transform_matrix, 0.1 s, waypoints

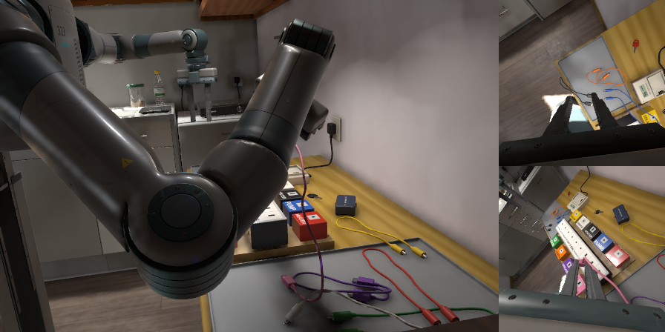R 509 -119 218, -5 67 -74, 59 -58 -56, 14. L 398 491 213, -1 0 -100, 94 -35 -1, 46. Base. Camera 334 -862 400, 16 95 -26, 98 -18 -6
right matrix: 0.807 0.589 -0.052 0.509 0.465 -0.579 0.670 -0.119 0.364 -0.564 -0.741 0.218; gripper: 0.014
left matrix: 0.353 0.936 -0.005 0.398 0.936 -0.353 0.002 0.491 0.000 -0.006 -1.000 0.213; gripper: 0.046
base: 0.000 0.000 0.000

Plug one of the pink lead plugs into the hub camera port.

right matrix: 0.500 0.865 -0.030 0.504 0.672 -0.366 0.643 -0.090 0.546 -0.342 -0.765 0.254; gripper: 0.000
left matrix: 0.353 0.936 0.002 0.397 0.936 -0.353 0.000 0.491 0.000 0.002 -1.000 0.213
